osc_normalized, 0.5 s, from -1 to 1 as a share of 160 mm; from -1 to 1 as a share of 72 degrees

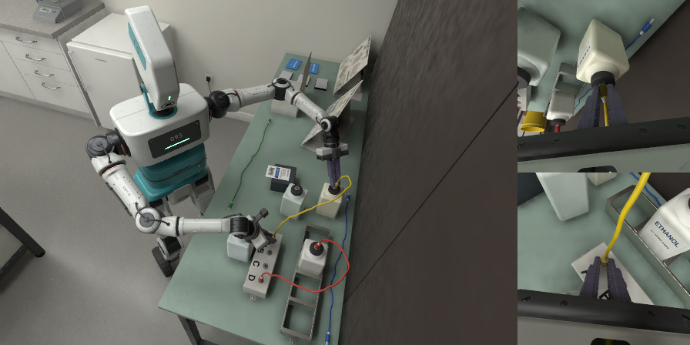R 549 167 85, 8 57 -82, 99 -14 0, 14. L 540 517 190, 56 -18 -81, 28 96 -2, 14. Base. Camera 977 -292 1217, -50 42 -76, 60 80 5

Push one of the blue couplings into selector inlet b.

[0.000, 0.000, 0.000, 0.000, 0.000, 0.000, 0.43, 0.000, -0.003, -0.002, 0.000, 0.000, 0.000, 0.12, 0.000, 0.000, 0.000]
